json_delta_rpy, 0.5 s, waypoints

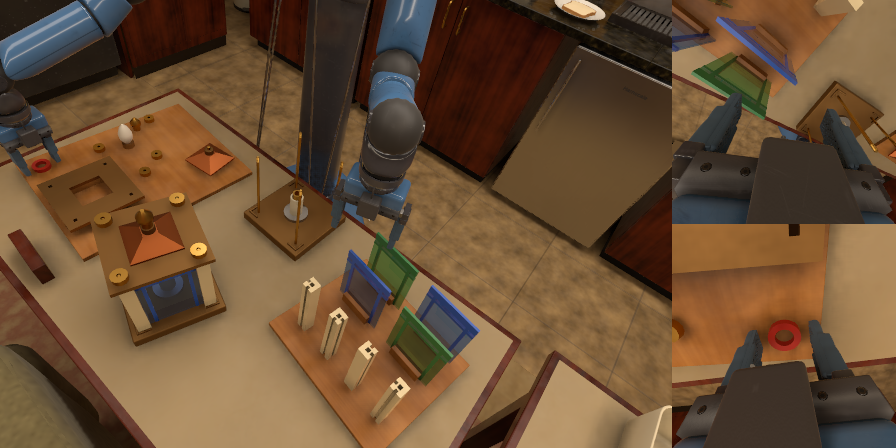R 573 -445 29, 0 0 -100, 95 -31 0, 56. L 557 312 202, 0 0 -100, 0 -100 0, 94. Base. Camera 1026 358 765, -62 -13 -77, -36 93 13

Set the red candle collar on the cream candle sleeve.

{"right": {"position": {"x": 0.3, "y": 0.2, "z": -3.6}, "rotation": {"roll": 0.0, "pitch": -0.1, "yaw": 0.0}, "grip": 0.17}, "left": {"position": {"x": -0.2, "y": 0.0, "z": 0.0}}, "base": {"forward": 0.1, "left": 0.1, "turn_left": 0.0}}
